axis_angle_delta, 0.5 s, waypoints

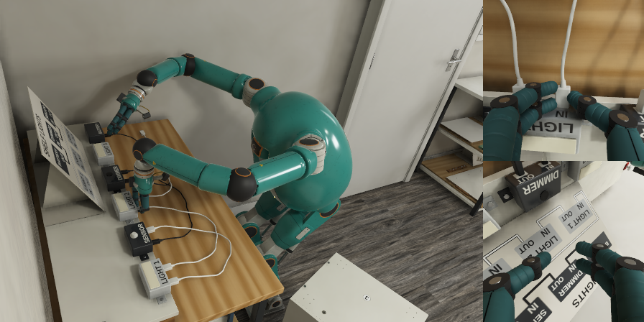R 680 -97 214, 62 61 -49, -18 72 67, 29, tips 0 -24 145, 12 23 147, -12 23 147. L 622 155 69, 5 -6 -100, -9 99 -7, 11, tips 0 13 144, 12 -15 146, -12 -15 146. Base. Camera 764 1151 985, -35 -74 -57, -93 34 13

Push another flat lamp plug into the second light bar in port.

right position: 0.2 0.0 -0.2; rotation: -0.05 1.00 -0.03 0.1; gripper: 2.9; thumb: 0.0 0.0 0.0; index: 0.0 0.0 0.0; middle: 0.0 0.0 0.0
left position: 0.0 0.0 0.0; rotation: -0.06 0.47 0.88 2.0; gripper: 0.0; thumb: 0.0 -4.0 -3.1; index: 0.0 3.6 -2.1; middle: 0.0 3.6 -2.1
base: 0.0 0.0 0.0
